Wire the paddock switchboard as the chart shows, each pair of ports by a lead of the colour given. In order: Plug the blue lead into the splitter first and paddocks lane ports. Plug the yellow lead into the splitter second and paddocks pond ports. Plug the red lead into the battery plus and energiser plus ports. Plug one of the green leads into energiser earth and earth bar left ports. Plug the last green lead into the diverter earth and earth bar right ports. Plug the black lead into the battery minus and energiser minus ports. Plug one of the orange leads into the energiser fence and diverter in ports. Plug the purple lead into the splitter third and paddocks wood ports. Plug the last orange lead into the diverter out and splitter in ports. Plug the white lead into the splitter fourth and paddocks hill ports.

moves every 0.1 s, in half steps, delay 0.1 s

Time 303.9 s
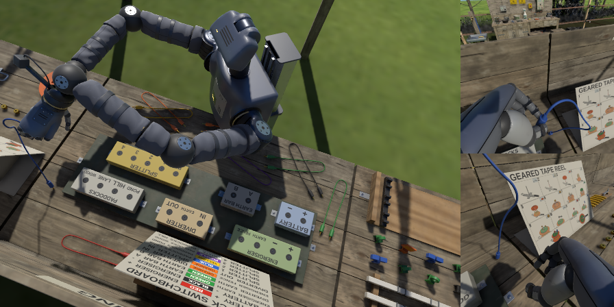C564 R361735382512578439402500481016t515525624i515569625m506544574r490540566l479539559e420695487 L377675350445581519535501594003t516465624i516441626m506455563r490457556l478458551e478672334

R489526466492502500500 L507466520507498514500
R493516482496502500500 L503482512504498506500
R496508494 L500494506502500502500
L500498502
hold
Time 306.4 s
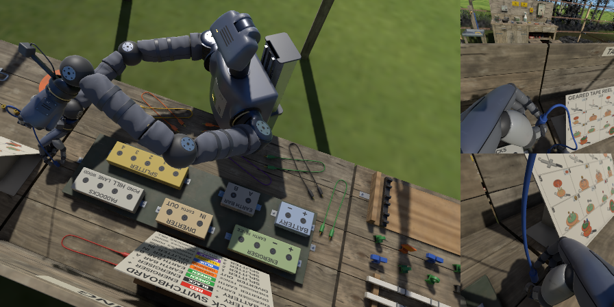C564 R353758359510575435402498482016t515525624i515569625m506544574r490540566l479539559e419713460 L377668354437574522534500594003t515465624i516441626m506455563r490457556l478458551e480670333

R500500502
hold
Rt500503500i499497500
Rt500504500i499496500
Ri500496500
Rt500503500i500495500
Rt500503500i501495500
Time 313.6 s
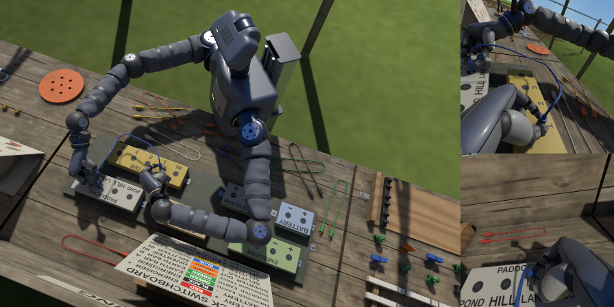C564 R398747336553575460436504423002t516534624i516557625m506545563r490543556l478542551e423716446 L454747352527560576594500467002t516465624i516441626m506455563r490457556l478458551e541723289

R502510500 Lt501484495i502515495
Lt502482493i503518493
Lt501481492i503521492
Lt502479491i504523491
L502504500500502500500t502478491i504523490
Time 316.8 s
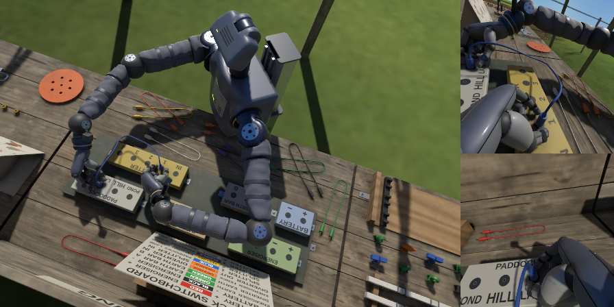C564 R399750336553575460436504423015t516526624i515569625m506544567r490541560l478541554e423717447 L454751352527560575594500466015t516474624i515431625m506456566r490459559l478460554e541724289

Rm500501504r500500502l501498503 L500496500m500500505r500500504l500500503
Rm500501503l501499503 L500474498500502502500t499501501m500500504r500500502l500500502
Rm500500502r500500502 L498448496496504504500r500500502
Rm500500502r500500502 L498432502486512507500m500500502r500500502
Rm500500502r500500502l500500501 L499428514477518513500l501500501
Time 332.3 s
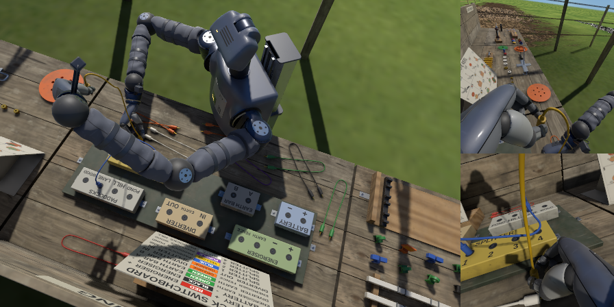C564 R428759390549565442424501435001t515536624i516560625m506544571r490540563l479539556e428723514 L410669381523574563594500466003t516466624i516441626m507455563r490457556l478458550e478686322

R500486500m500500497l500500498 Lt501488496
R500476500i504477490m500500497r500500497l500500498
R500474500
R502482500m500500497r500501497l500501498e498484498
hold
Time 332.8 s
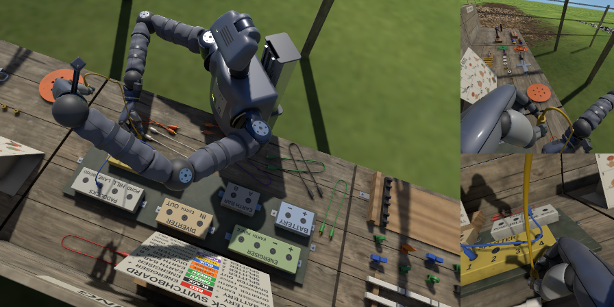C564 R428754390549565442424501435001t515536624i516559625m507544567r490540559l479540554e427722515 L410668381523574563594500466003t516466624i516441626m507455563r490457556l478458550e478686322

Rt503523491m500500497r500501498l500501498
hold
R500496500 L500502498
R498472502502504500500m500501498r500501499l500501499 L500506490500498496500
R498444504504512498500 L501516478502496492500
R500424500506522498500 L504538452502484490500
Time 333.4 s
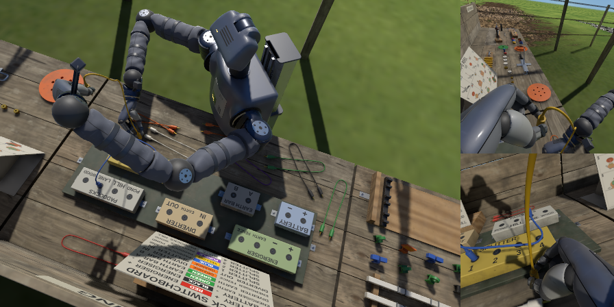C564 R428752391549565442423501436001t515536624i516559625m507545564r490541557l478541551e427719515 L409669380523574563594499467003t516466624i516441626m507455563r490457556l478458550e478687322

R504416492508528498500r499501499 L509560430503472488500
R509420482510530498500 L516570417505468488500
R511430474508530498500e480448455 L522572417504470492500e569550427
R515440469506528498500 L523572421502470496500
R518448465506526500500 L527572425502470498500
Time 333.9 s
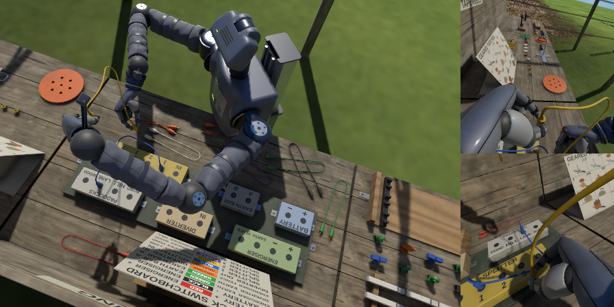C564 R428731387535569436410506457002t515536624i516559625m507545562r490543556l478542551e424708509 L412684362514570570599491489003t516466624i516441626m507455563r490457556l478458550e490698306

R520458461504524502500 L529574425502472500500
R522466455504524502500 L529576425500474502500
R524476451502524502500 L531576427500476504500
R526486451502522502500 L531578431498478504500
R526500451502520502500e500468412 L531582437498478506500
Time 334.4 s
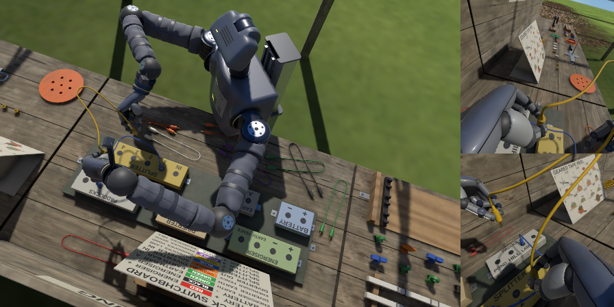C564 R433721376518572433402506480002t515536624i516559625m507545562r490543556l478542551e420697488 L419705342495569572599492515003t516466624i516441626m507455563r490457556l478458550e512712293

R526512451502518504500 L531584441498480506500
R526532453500516504500 L530588447496482506500
R522550457500516504500 L528590453496484508500
R515568467500512504500 L521588465496490506500t500488497i502511497
R511578476502508502500e502532452 L513580477498496504500e544506502
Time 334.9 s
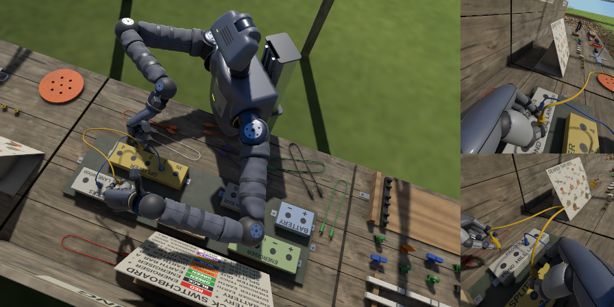C564 R439727363505573431400503496002t515536624i516559625m507545562r490543556l478542551e420694465 L426728327478570568595498532003t516466624i516441626m507455563r490457556l478458550e536720288

R507572488e499530472 L507562488
R502554496 L502540496
R502528500 L500520500
L500506500
hold
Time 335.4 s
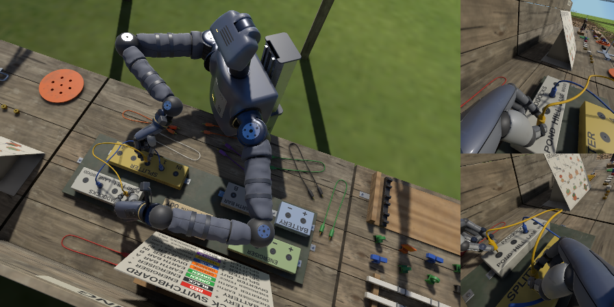C564 R441742360502573432400502500002t515536624i516559625m507545562r490543556l478542551e420702458 L428743323476570567594500534002t515465624i516440626m507455563r490457556l478458550e542721288

hold
hold
hold
hold
R500504502498500506500 L502500504494500502500
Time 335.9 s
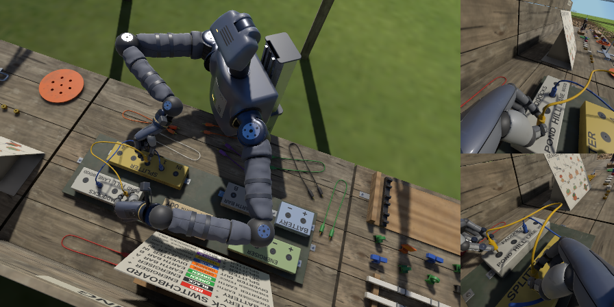C564 R441742360502573432400502500002t515536624i516559625m507545562r490543556l478542551e420702458 L428743323476570567594500534002t515465624i516440626m507455563r490457556l478458550e542721288

R498508502498500510500 L502504506490500502500
R500510500 L502508504492500502500
R500510500e498520498 L500510500
R500512500e496528502 L500512500
R500512500e496528502 L500512500
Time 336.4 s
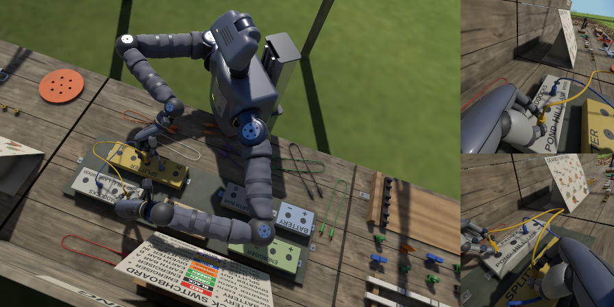C564 R441744360499572431400498500002t515536624i516559625m507545562r490543556l478542551e420704457 L428744324475573563594503534002t515465624i516440626m507455563r490457556l478458550e543721288

R500512500e498522500 L502512502
R500510502 L502512500
R502514502 L502512500
R500516500 L500514500t500487495i502515495
R500514498502500500500 L500514500t500485494i502517494
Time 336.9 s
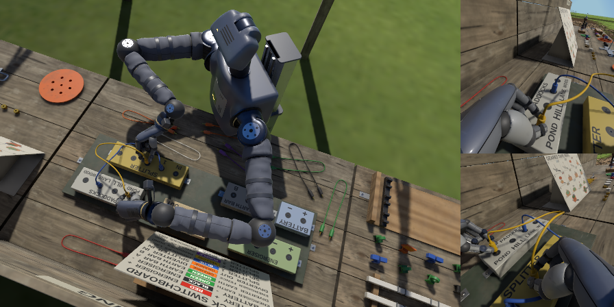C564 R441747360498572431400498500002t516536624i516559625m507545562r490543556l478542551e419709457 L429747324474573563594504534002t516465624i516440626m507455563r490457556l478458550e543721288

Lt500483494i503519493
Lt501481493i504522492
Lt501479491i504524490
Lt501478491
hold
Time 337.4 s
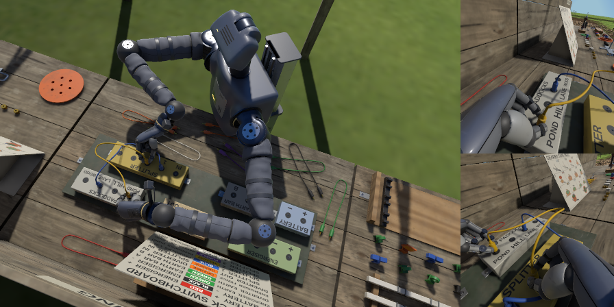C564 R441748360498572431400497500002t516536624i516559625m507545562r490543556l478542551e420709457 L429748324474573563594504534001t516464624i520441627m507455563r490457556l478458550e543722288

hold
hold
R502512500500500496500 L498510502500500496500
R502518500500500492500t503533484i506469484m500500501 L500516502502500494500t504469484i501533482l500500501
R502522500502500492500t504537481i507465480 L500520502502500492500t505464481i503537478
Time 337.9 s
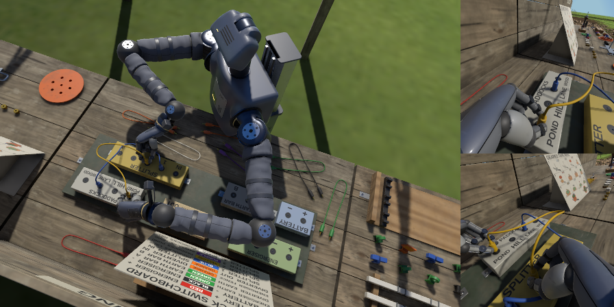C564 R441748360498572431400498500001t516536624i516559625m507545562r490543556l478542551e419709457 L429748324475574563594503534001t516464624i521441627m507455563r490457556l478458550e543722288

R502528500502498492500t504537480i507464479 L500526502502500492500i504539477
R504530498502498492500t504537480 L502530500502500492500i506539478l501500500
R504532498504500492500m500500499 L504532500
L504532502500502492500t504466482i508540477
L504530502
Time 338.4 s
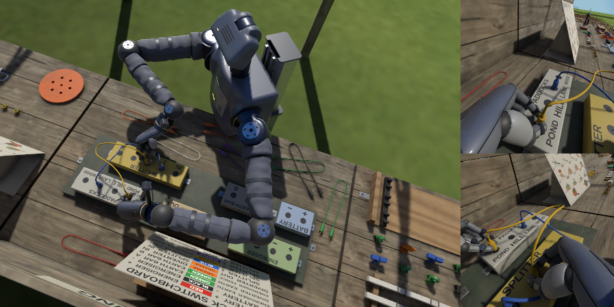C564 R441750360502571430400503500000t517537624i517560625m507545563r490543556l478542551e419712458 L429749324476573564594500535000t517463623i516440626m507455563r490457556l478458551e542722288

R502514498504498504500 L502512502498500500500
R502504498504498510500e500504490 L502504502496500506500
R502504498504500508500 L502504502496500506500
R502504500
hold
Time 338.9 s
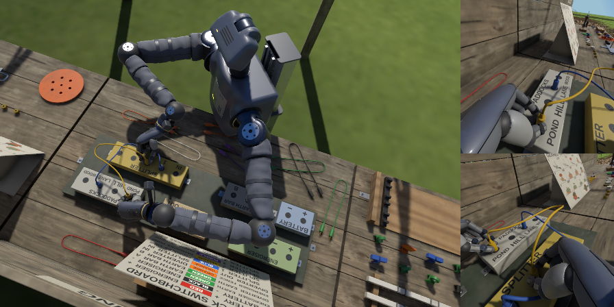C564 R441750360498572431400497500000t517537624i516560625m507545562r490543556l478542551e419712457 L429750324474574563594504535000t516463623i516440626m507455563r490457556l478458551e543722288

hold
Rt503533483i506466482m500500501r500500501l500500501 Lt502482493i504522492
Rt501516493i503482492m500499505r500499504l500500503 Lt501500500i500501500
Rt499496500i500501499m500499509r500498508l501498507 Lt500501500i499499500
Rt498488501i499509500m499499509r500499506l501498504 Lt499503500i499498500
Rt497487501i498509500l500499502 Lt499503500i499497499
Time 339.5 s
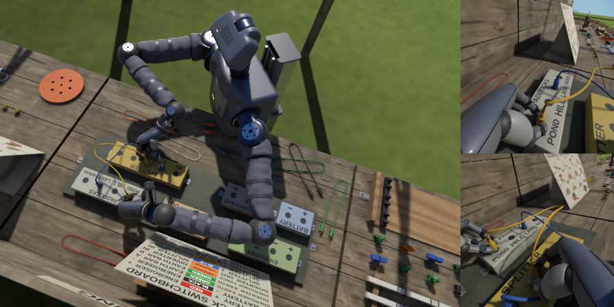C564 R441750360498572431400497500003t517535624i517562625m507544569r490541562l478540555e419712457 L429750324474574562594503535003t517465624i516437627m507455563r490457556l478458551e544722288

Rt498489500i498508500m500499503r500500502l500500502 Lt499508500i499494499m500500502r500501502l500501501
Rt499496500i499502500m500500502r500500502 Lt499509500i498492498m500500504r500503503l501502505
Rt500500499r500500502 L500498500i499495499m500501504r500501505l500501503
R500500500t500501500l501500501 Lt500504501i500499500m499501507r500501503l500502505
Rt500501500r500499501 Lt500501501m499501507r500499504l500501504
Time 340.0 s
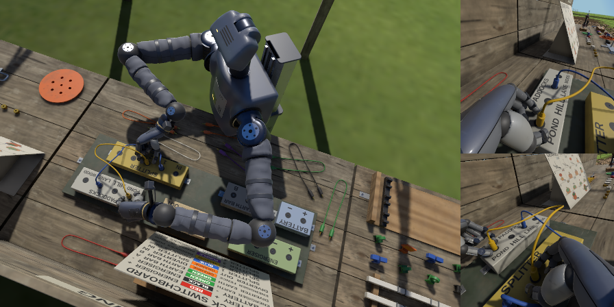C564 R441750360498573431400497500017t515524624i515570625m506544574r490541565l478540558e420712457 L429750324474574562594503535016t515474624i515430625m507456567r490459560l478459555e544722288

R500494504l500500501 L498486496r500499504
R500482510l500499501 L498464492496498498500
R499474514 L490446494490494496500m500500502r500500502l501500501
R499472516 L480438499480488491500l501500501
R499472516 L472440505473484487500r500501501
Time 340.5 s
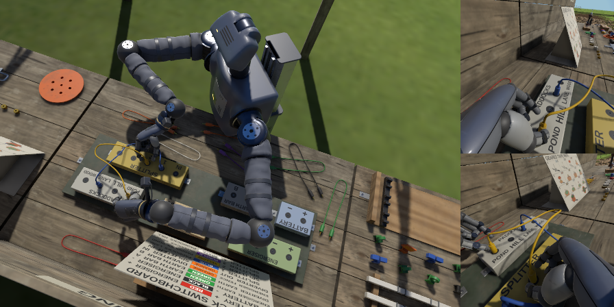C564 R441746362498573431400497500017t515525624i515569625m506544574r490540566l478539559e419711458 L428742322474577558593503537016t515475625i515431626m506457574r490458564l479461559e542721288

R499476514 L466448507471482487500
R499480512 L466458507473482485500r500501501
R498482508e497484512 L468466505473482485500
R500484506 L470472503473482485500
R500486506 L472476501473482483500
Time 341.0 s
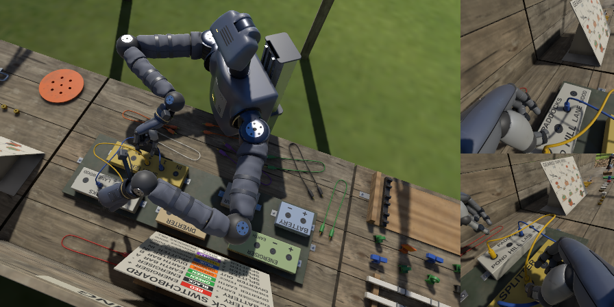C564 R440740365498573431400497500017t515525624i515569625m506544574r490540566l478539559e419707461 L419731322478592531586502552016t515475625i515431626m506457574r490459566l479461559e523716290

R500488506 L472480497475482481500e431462523
R500488506 L474484493475484481500
R500488506 L479488487475484481500
R498488504 L483492483475482479500
R498490504 L485494479477482479500
